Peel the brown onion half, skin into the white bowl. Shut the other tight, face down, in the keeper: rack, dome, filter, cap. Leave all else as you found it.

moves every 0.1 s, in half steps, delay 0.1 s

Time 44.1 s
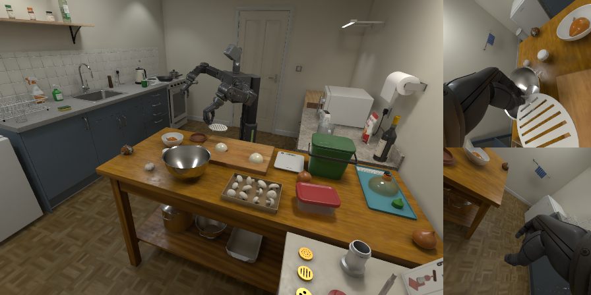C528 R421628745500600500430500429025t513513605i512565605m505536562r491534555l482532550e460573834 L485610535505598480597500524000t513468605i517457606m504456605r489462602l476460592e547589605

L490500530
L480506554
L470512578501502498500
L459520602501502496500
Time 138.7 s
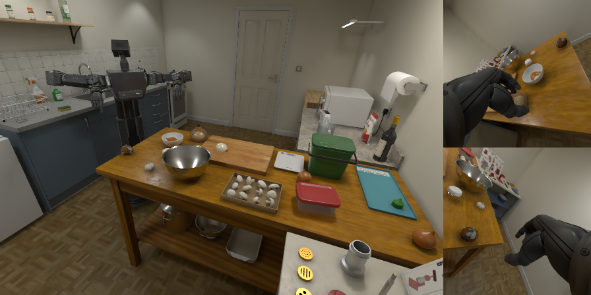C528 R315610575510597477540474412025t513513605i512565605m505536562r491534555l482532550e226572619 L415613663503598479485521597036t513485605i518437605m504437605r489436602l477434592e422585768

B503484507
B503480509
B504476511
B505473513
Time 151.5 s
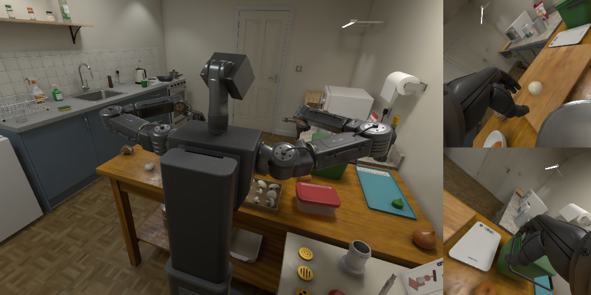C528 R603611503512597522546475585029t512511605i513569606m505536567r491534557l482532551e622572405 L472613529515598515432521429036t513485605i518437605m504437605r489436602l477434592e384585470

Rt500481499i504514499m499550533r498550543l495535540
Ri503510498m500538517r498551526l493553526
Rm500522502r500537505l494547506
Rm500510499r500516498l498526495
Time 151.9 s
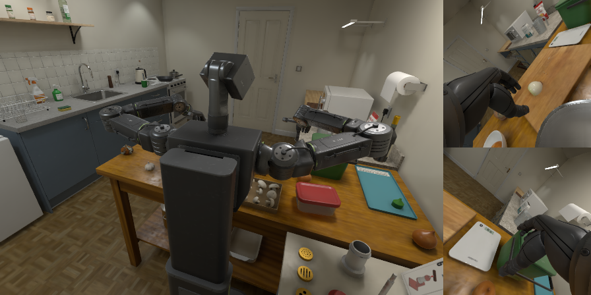C528 R603611503512597522546475585081t513491603i517588605m504581606r489579604l477571592e622572405 L472613529515598515432521429036t513485605i518437605m504437605r489436602l477434592e384585470

Rt500499500m500507499l500510495
hold
hold
R511500491500502500500t500504501i500498500m500497500r500497500l499500500 L499486498
R527500483500506500500l499500500 L499472498
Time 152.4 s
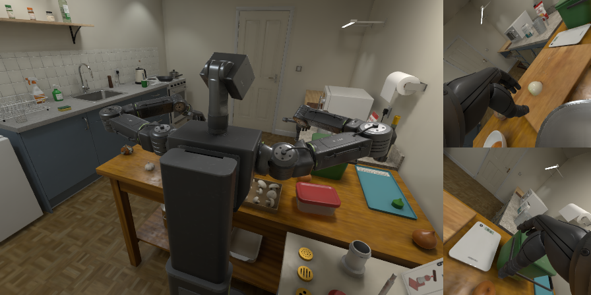C528 R603611503512597522546475585081t513489603i518587605m503589605r489589602l477585587e622572405 L472613529515598515432521429036t513485605i518437605m504437605r489436602l477434592e384585470

R553502470498512501500 L500456497
R576504457498516501500i500502499l500501499 L501450494
R601508444497522503500m500499500 L502450496
R620510432497526503500l500502499 L500456497
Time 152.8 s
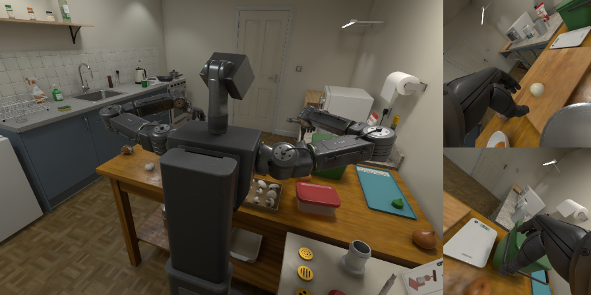C528 R610611499513597521551475583078t513493604i517582606m503586605r489586602l476583588e623574400 L472608529515598515433521429036t513485605i518437605m504437605r489436602l477434592e384584471

R632514428495528504500 L500470497
R635516425495528504500 L499484498
R636520427495530504500
R635520425497530503500
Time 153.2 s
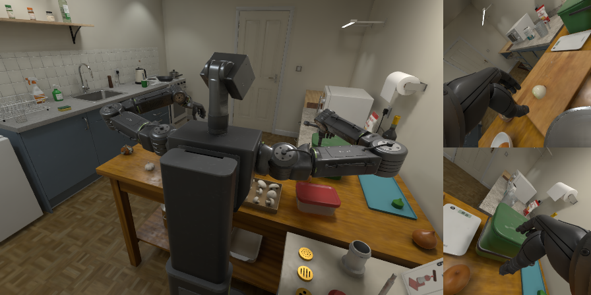C528 R631613488513598517563478575078t513493604i517582606m504586605r489586602l476584588e624581388 L472602528515598515432521429036t513485605i518437605m504437605r489436602l477434592e385582472

R636524427496530501500
R635524425496530501500
R635526425497530503500
R633528427497530503500
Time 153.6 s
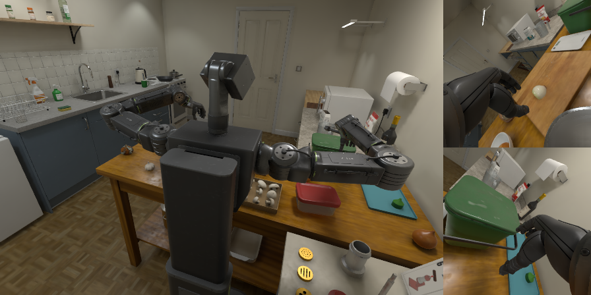C528 R653617476514598512575481563078t513493604i517582606m504586605r489586602l476585588e623586380 L472602529515598515432521429036t513485605i518437605m504437605r489436602l477434592e385582472

R635532428497530503500
R633534429497530503500
R633536429498530504500
R632538428498530504500
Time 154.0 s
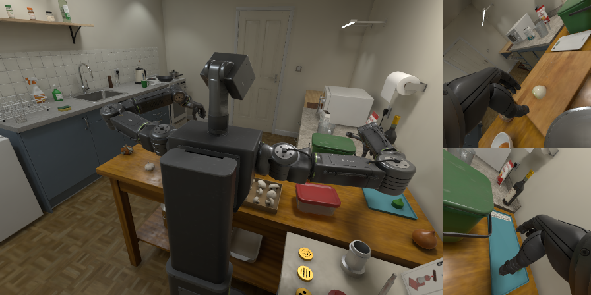C528 R676623464513599508585485550078t513493604i517582606m504586605r489586602l476585588e622587378 L472602528515598515432521429036t513485605i518437605m504437605r489436602l477434592e385582472

R630544429498528504500e507484541 Le503500500
R626548433497528503500
R613546440498526501500
R597540448497524500500
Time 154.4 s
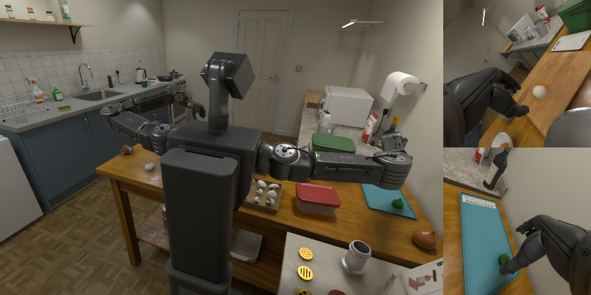C528 R698630452510599505593489536078t513493604i517582606m504586605r489586602l476585588e623586383 L472602528515598515432521429036t513485605i518437605m504437605r489436602l477434592e385582472

R574530461499518498500
R551520474499512498500
R527512486
hold
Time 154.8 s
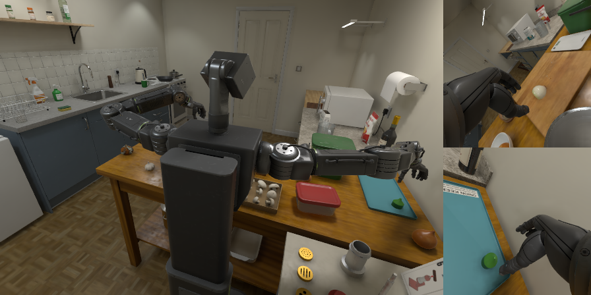C528 R712637444510599503596490525078t513493604i517582606m504586605r489586602l476585588e624586394 L472602529515598515432521429036t513485605i518437605m504437605r489436602l477434592e385582472

hold
R497496500500502500500
hold
hold
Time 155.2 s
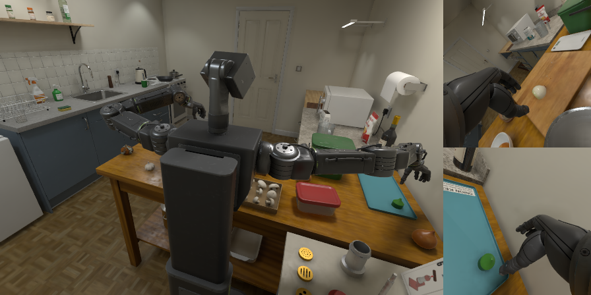C528 R714638444510599503597490524078t513493604i517582606m504586605r489586602l476585588e624586396 L472602528515598515432521429036t513485605i518437605m504437605r489436602l477434592e385582472

R497498500
hold
Re500502503 Le503498500
R499506498e500510500 L497508497e502508499
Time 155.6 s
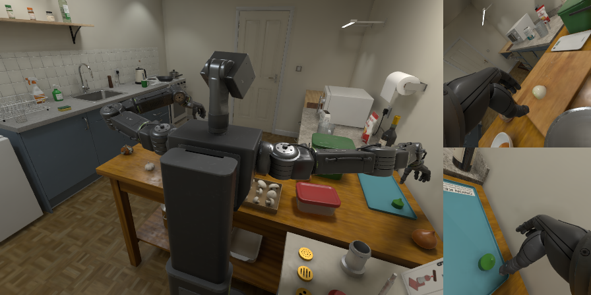C528 R714638444510599502597490523078t513493604i517582606m504586605r489586602l476585588e624586396 L472602529515598515432521429036t513485605i518437605m504437605r489436602l477434592e385582472

R497522500e500526500 L497524497e502522499
R497542500e500542503 L499542498e501542502
R497558500e500554503 L497560500e500552500
R499560498e500554503 L497560500e500554500
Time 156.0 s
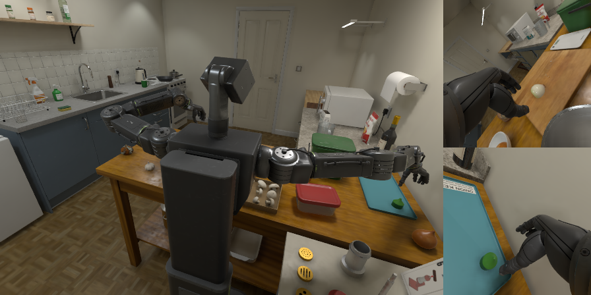C528 R714642444510599502597490523078t513493604i517582606m504586605r489586602l476585588e624590396 L472606528515598515432521429036t513485605i518437605m504437605r489436602l477434592e385585471

R497552497e501548502 L497554500e500548500
R497540497e500542500 L497542497e501542502
R497536497e500540500 L497538497e501540502
R497536500e500540503 L497536497e501540502
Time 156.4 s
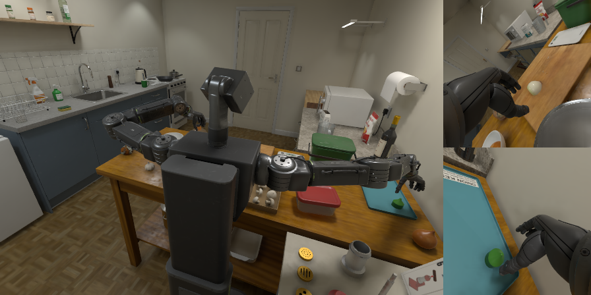C528 R714651444510599502597490523078t513493604i517582606m504586605r489586602l476585588e624598396 L472615528515598515432521429036t513485605i518437605m504437605r489436602l477434592e384594471

R497536500e500540503 L497538500e501540502
R497530500e500538500 L497532500e504538502
Re499530498 Le503528503
hold
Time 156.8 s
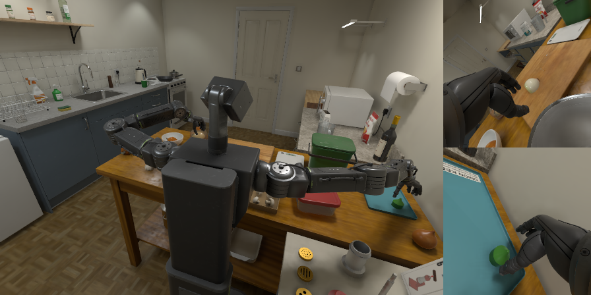C528 R714658444510599502597490523078t513493604i517582606m504586605r489586602l476585588e624606396 L472622529515598515432521429036t513485605i518437605m504437605r489436602l477434592e385602471

hold
hold
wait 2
R496506498t500506500i500501499m500495500r500496500l500496502
R495518497t500507500i500501499r500495500
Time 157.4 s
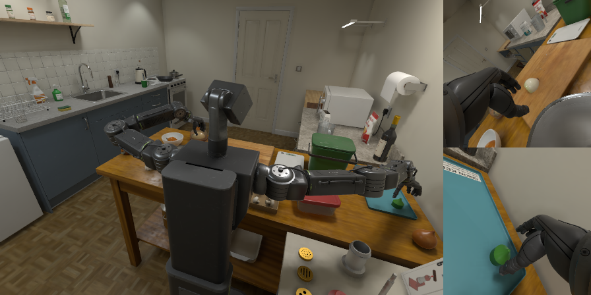C528 R714658444510599502597490523078t513493604i517582606m504586605r489586602l476585588e624607396 L472622528515598515432521429036t513485605i518437605m504437605r489436602l477434592e385602472

R495534497i500501499m500495500r500495500l500496502
R495546497t500506500i500503498m500495500r500495500l500496502
R496550498t500507500i500503498m500495500r500495500l500496502
R496548498t500507500i500503498m500495500r500495500l501496502
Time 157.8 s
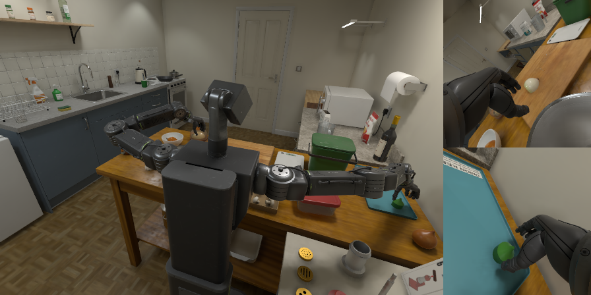C528 R713662444510599503597490523066t513501604i517579607m504580605r489581602l476580590e624608396 L472622528515598515432521429036t513485605i518437605m504437605r489436602l477434592e385602472

R497534500t500506500i501508498m500495500r500495500l501496501
R497518500t500506500m500495500r500495500l500495501
R497506500t500505500m500495500r500495500l500496500
Rt500505500i500503499m500495500r500495500l499498499
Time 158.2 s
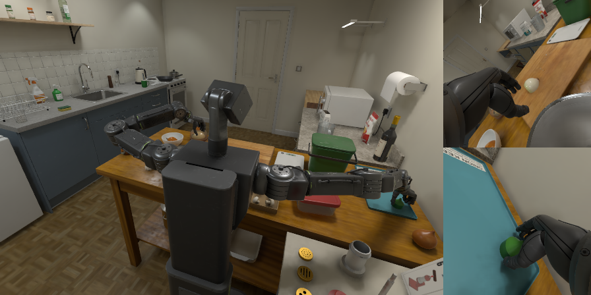C528 R713669444510599502597490523058t513508604i518584606m504573605r489574602l478572592e624611398 L472622529515598515432521429036t513485605i518437605m504437605r489436602l477434592e385602472

Rt500504500m500495500r500495500
Rt500504500m500495500r500495500
Rt500503500m500495500r500495500l500498499
Rt500503500m500495500r500495500l500495500
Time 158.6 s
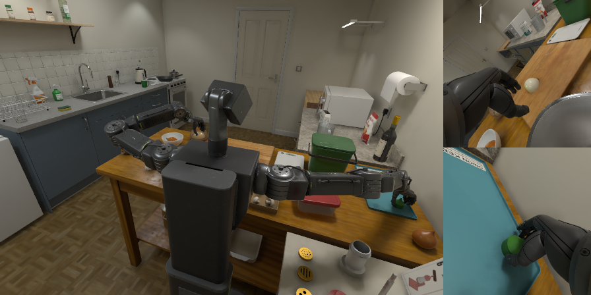C528 R713669444510599502597490523051t513513604i518587605m504567605r489568602l477570592e624611398 L472622528515598515432521429036t513485605i518437605m504437605r489436602l477434592e385602472

Rt500502500i500498501m500499500r500505500l500504500
Rt500510499i500495502m500499500
R497498497t501516497i500491502m500497499
Rt501516497i500492502m500495499
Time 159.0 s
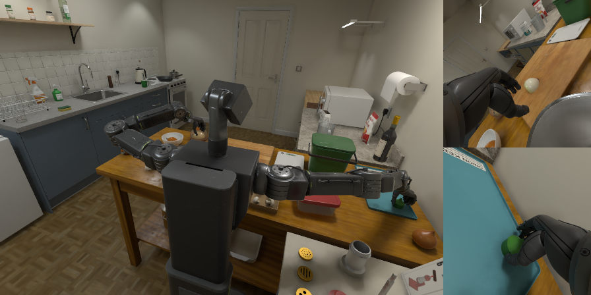C528 R713669444510599502597490523048t513515604i518585606m504567605r489569602l477572592e624611398 L472622528515598515432521429036t513485605i518437605m504437605r489436602l477434592e385602472

R497492497i500494501m500491498r500499500l500499500
R496482498t500510498m500488498
R497466500
R494450499502498499500t499510498i500499500r500499500l500499500
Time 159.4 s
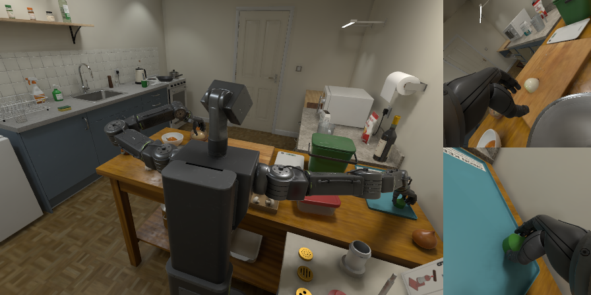C528 R713669443510599502597490523039t514520604i518575608m503569606r489571602l477572592e624611398 L472622529515598515432521429036t513485605i518437605m504437605r489436602l477434592e385602472

R485434504502490499500r500499500
R469422509500482500500t499511497m501488497l500499500
R448418518500474500500
R432418524500468500500
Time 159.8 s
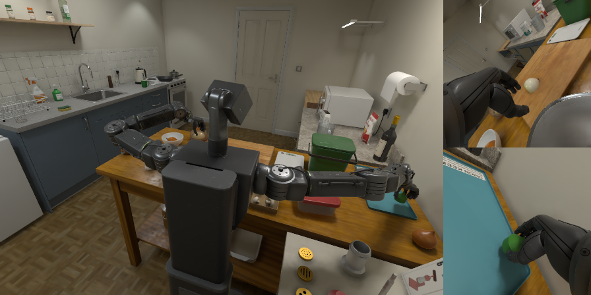C528 R712659444510599503596489527039t514519604i518574608m503568606r489570602l477571592e624608393 L472622529515598515432521429036t513485605i518437605m504437605r489436602l477434592e385602472

R416424529500466500500
R407430534500466500500t498512498
R401440536500468500500
R398446538500468500500
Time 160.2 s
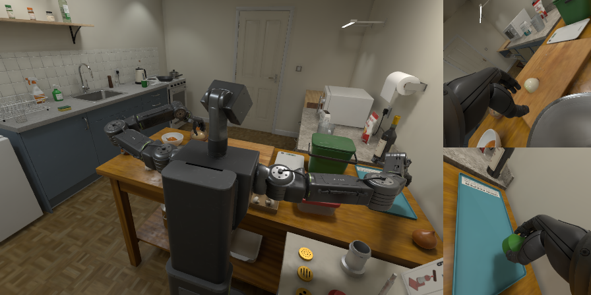C528 R700647449510599505589489544039t514519604i518574608m503568606r489569602l477571592e623607381 L472622528515598515432521429036t513485605i518437605m504437605r489436602l477434592e385602472

R396452540501470502500
R393458539501472502500
R392462541500474503500
R392466541498474501500
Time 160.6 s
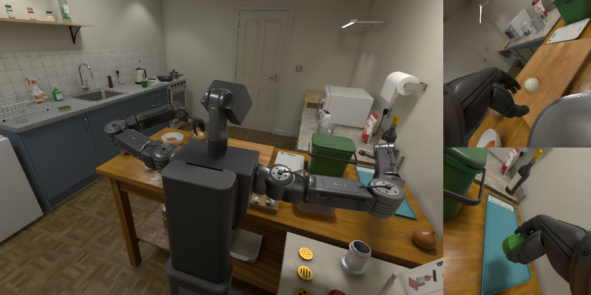C528 R683638456509599507580488559039t513519604i518574608m503568606r489569602l477571592e622608375 L472622528515598515432521429036t513485605i518437605m504437605r489436602l477434592e385602472

R390468542498474501500
R389472543501474502500
R389476543500476503500
R389478543500476503500
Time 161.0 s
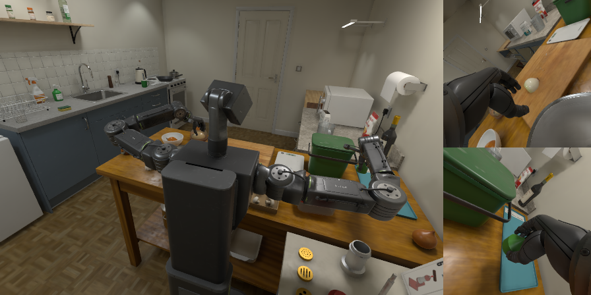C528 R665633463509599507571489570039t513519604i518574608m503568606r489569602l477571592e621608373 L472622529515598515432521429036t513485605i518437605m504437605r489436602l477434592e385602472

R389480543500478503500
R387482544501478502500
R387484544501478502500
R387486544498478501500
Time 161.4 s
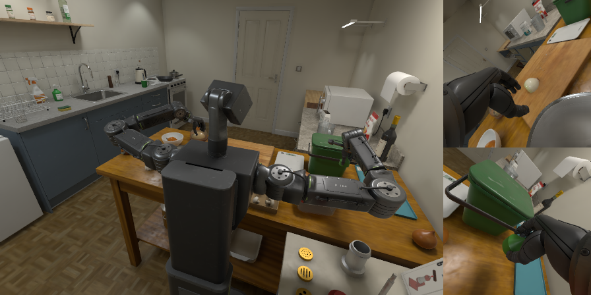C528 R647629470507599509562489578039t513519604i518574608m503568606r489569602l477571592e622607375 L472622529515598515432521429036t513485605i518437605m504437605r489436602l477434592e385602472

R389486543498478501500e506478536 Le503500500
R389488543498480501500t498512497r500499500e504472540
R387490542501480502500e504468543
R387490542501480502500
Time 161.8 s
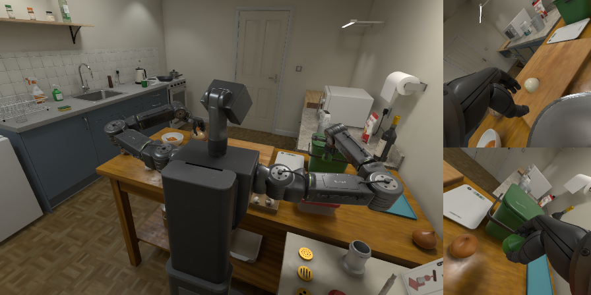C528 R629627478506599509551489585039t513519604i518574608m503568606r489569602l477571592e623604380 L472622529515598515432521429036t513485605i518437605m504437605r489436602l477434592e385602472

R387492542501480502500
R390494542500482500500
R390496542500482500500
R392496541500482500500
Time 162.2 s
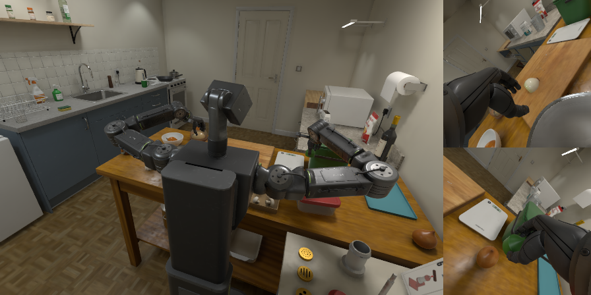C528 R610626485505599510542489590039t512519604i518574608m503568606r489569602l477571592e623599389 L472622529515598515432521429036t513485605i518437605m504437605r489436602l477434592e385603472

R406496537501484502500
R427496528501488502500e492472550
R456498515501492502500
hold
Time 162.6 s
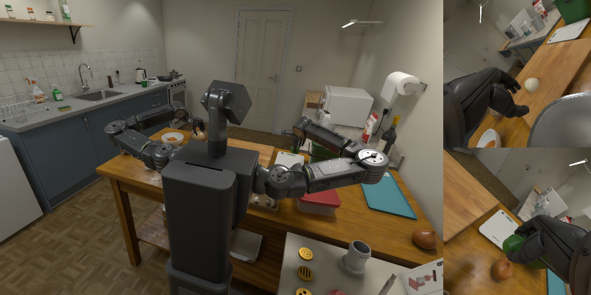C528 R594626492504599510533489594039t512519604i518574608m503568606r489569602l477571592e623594400 L472622529515598515432521429036t513485605i518437605m504437605r489436602l477434592e385603472

hold
hold
hold
hold
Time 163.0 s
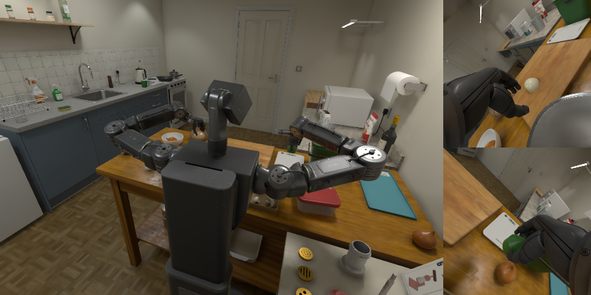C528 R591626493504599511532489594039t512519604i518574608m503568606r489569602l477571592e622592401 L472622529515598515432521429036t513485605i518437605m504437605r489436602l477434592e385603472

B500501500
B498503498
B496507496
L497498497 B494511494
B492515493
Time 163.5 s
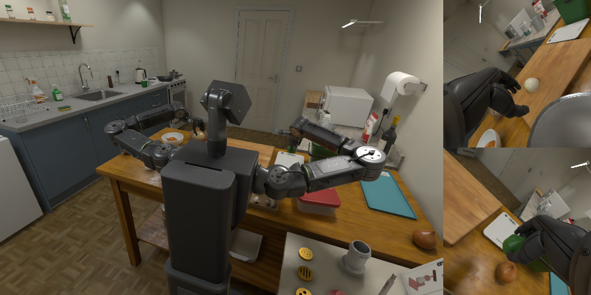C528 R591626492503599510532489594039t512519604i518574608m503568606r489569602l477571592e619592399 L471622528515598515432521430036t513485605i518437605m504437605r489436602l477434592e383603472

B489519491
B487523489
B485526487
B484530485
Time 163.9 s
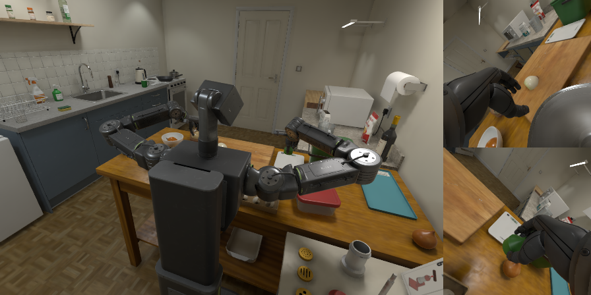C528 R585626488504599510535489593039t512519604i518574608m503568606r489569602l477571592e613592395 L466622527515598514430521431036t513485605i518437605m504437605r489436602l477434592e377603473

B482533483
B480537481
B478540480
B476543479
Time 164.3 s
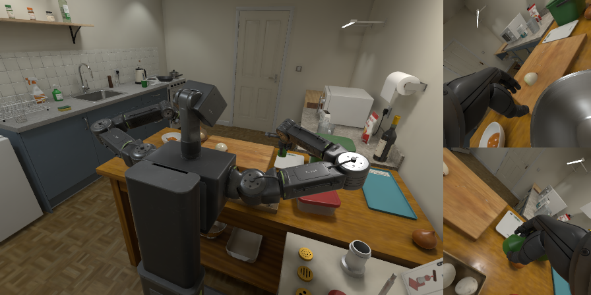C528 R574626481504599510539489591039t512519604i518574608m503568606r489569602l477571592e598592387 L458622526516598514427521435036t513485605i518437605m504437605r489436602l477434592e366603476

B474546477
B473550475
B472553474
B471555473
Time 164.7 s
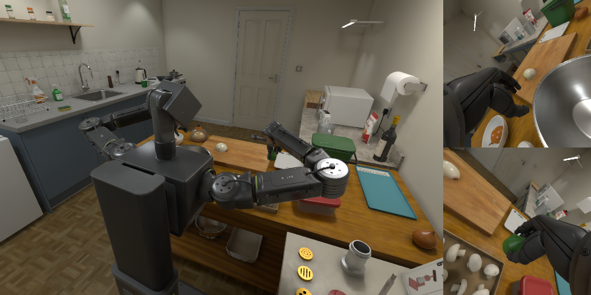C528 R559626472505599510545489589039t512519604i518574608m503568606r489569602l477571592e576592377 L445622524517598513423521440036t513485605i518437605m504437605r489436602l477434592e351603480

B469557472
B468559470
B467561469
B466564469
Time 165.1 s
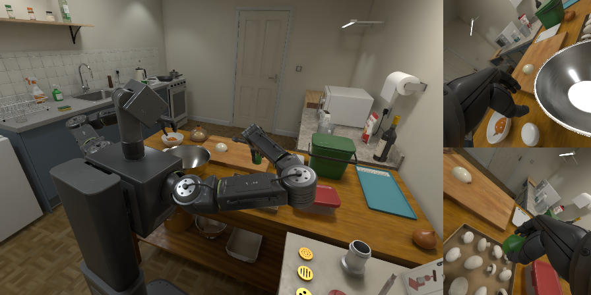C528 R539626462506599510552489585039t512519604i518574608m503568606r489569602l477571592e548592366 L430622524518598511419521446036t513485605i518437605m504437605r489436602l477434592e332603487

B465566468
B464567467
B464568466
B463569466
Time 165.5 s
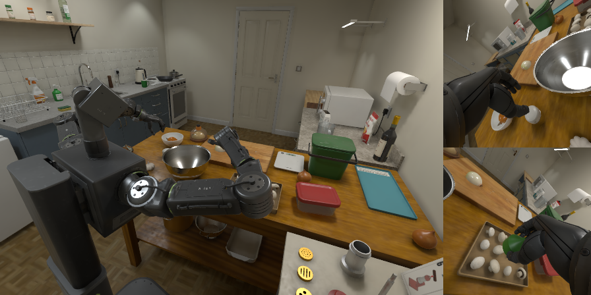C528 R515626453507599509559489580039t512519604i518574608m503568606r489569602l477571592e516592357 L412622524519598510414521454036t513485605i518437605m504437605r489436602l477434592e312603497

Rt500512497i500499499m501488497 B463570465
B463571465
B462571465
R497498501 B462571465
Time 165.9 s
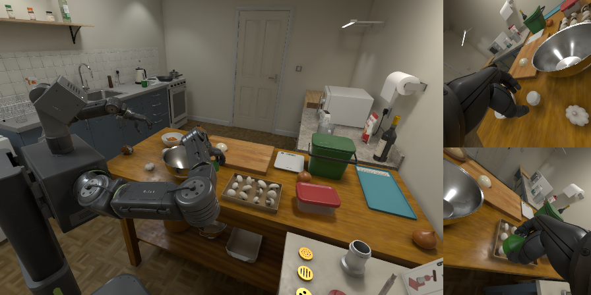C528 R489626446507599508567489574039t512519604i518573607m503568606r489569602l477571592e480592350 L393622527519598508410521462036t513485605i518437605m504437605r489436602l477434592e291603510

Rt500513497m501487497r500499500l500498500 B462571465
B463572465
B463571465
B463570465
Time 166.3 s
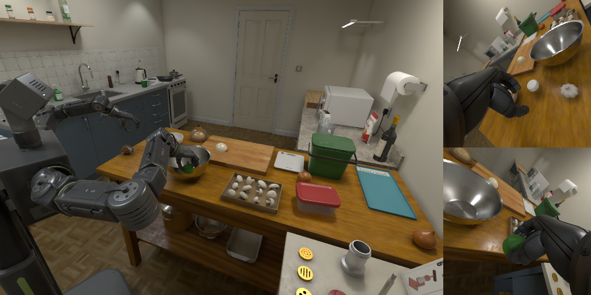C528 R461626442508599508574489567039t512519604i518573607m504568606r489568602l477569592e443592347 L374622532520598506406521471036t513485605i518437605m504437605r489436602l477434592e271603525

B463569465
B464568466
B464567467
B465565468
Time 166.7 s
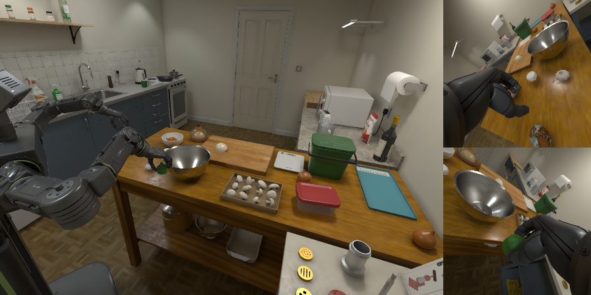C528 R434626440509599507580489559039t512519604i518573607m504568606r489568602l477569592e407592347 L357622538521598504404521481036t513485605i518437605m504437605r489436602l477434592e253603541

B466563469
Rt501513497i500499500m500487497 B468561470
B468559471
B469557471
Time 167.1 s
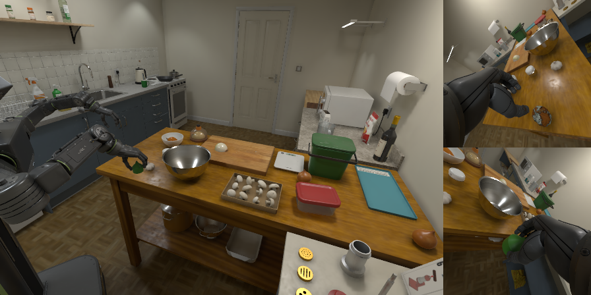C528 R409625441510599506585489551039t512519604i518573607m504568606r489568602l477569592e374592351 L341622545521598502403521489036t513485605i518437605m504437605r489436602l477434592e238603558

B470555473
B472552474
B474549476
B475546477
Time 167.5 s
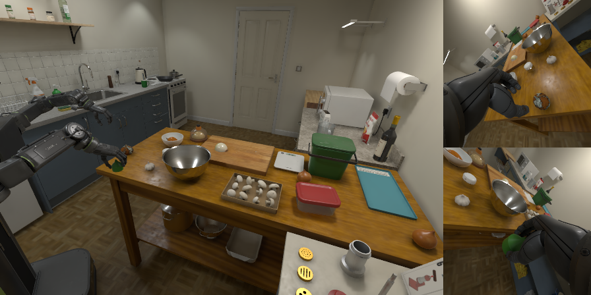C528 R387625443510599505589489545038t513519604i518572607m504568606r489568602l477569592e345592356 L327622553521598500402521497036t513485605i518437605m504437605r489436602l477434592e226603573

B477543479
B478539480
B480536482
B482533483
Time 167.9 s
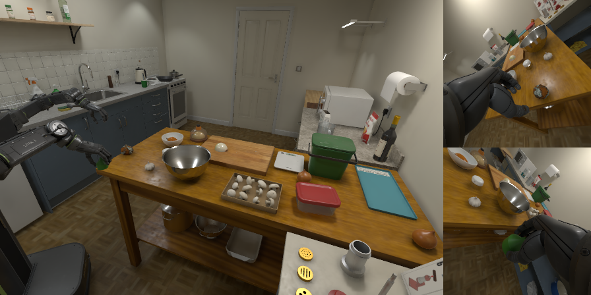C528 R371626446510599504591489539038t513519604i518572607m504568606r489568602l477569592e323592362 L318622560521598499402521503036t513485605i518437605m504437605r489436602l477434592e218603586

B484530485
B486526487
B488522489
B490518491
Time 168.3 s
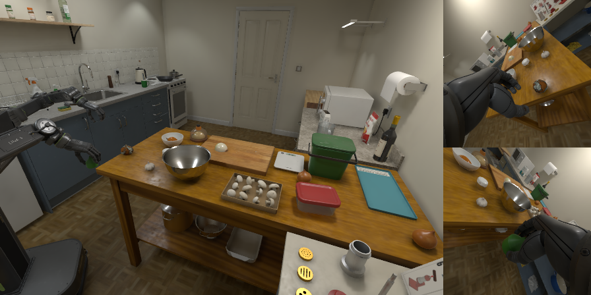C528 R359626449511599504593489535038t513519604i518572607m504568606r489568602l477569592e308592367 L311622565521598498403521507036t513485605i518437605m504437605r489436602l477434592e212603596

B492514493
B494510495
B496506497
B498503498
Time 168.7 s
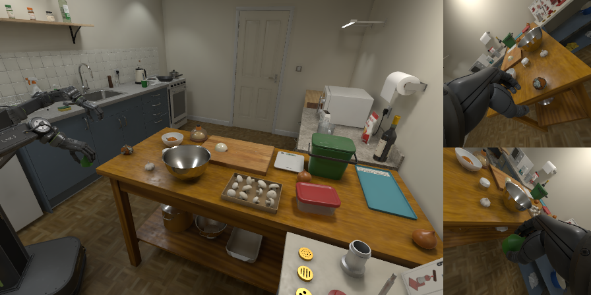C528 R353625451511599504594489533038t513519604i518572607m504568606r489568602l477569592e300592370 L308622567521598497403521510036t513485605i518437605m504437605r489436602l477434592e210603600

B501503499
B504507497
B508513495
B511518492
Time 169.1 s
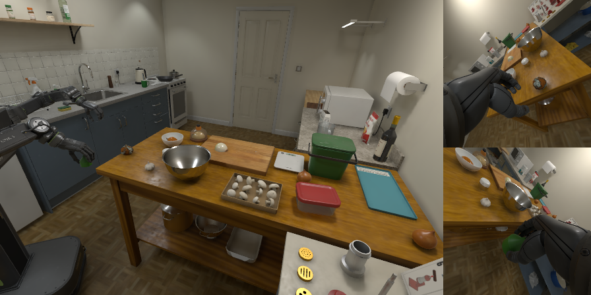C528 R353626451511599504594489532038t513519604i518572607m504568606r489568602l477569592e299592371 L308622567521598498403521510036t513485605i518437605m504437605r489436602l477434592e210603602

B514523491
B517528488
B520533486
B523538484
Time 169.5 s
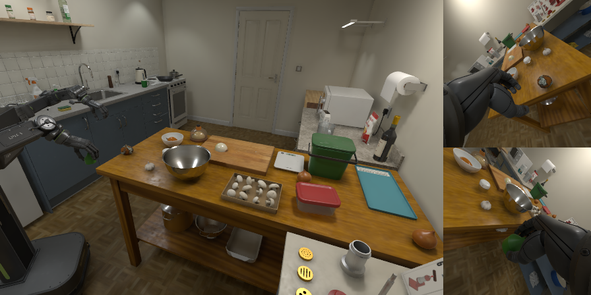C528 R355626458511599503595489530038t513519604i518572607m504568606r489568602l477569592e299592379 L313622576521598497403521513036t513485605i518437605m504437605r489436602l477434592e216603612

B525542483
B528546481
B530550479
B532553478
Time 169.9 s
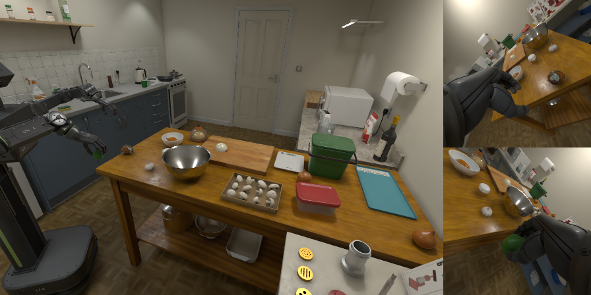C528 R358626470511599503596489525038t513519604i518572607m504568606r489568602l477569592e299592394 L322622590521598496404521517036t513485605i518437605m504437605r489436602l477434592e227603631

B534556477
B536559476
B538561474
B539563473
